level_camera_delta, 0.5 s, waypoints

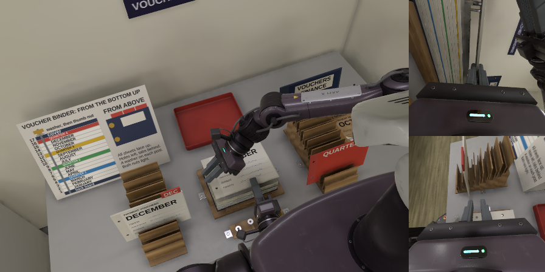R -65 856 457, -65 70 -29, -32 9 94, 16. L 72 932 465, -24 0 97, 0 -100 0, 4. Base. Camera 1034, -7 82 57, 100 9 0

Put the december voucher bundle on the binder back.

R455481459485501515500 L500513500503500491496 B500500500
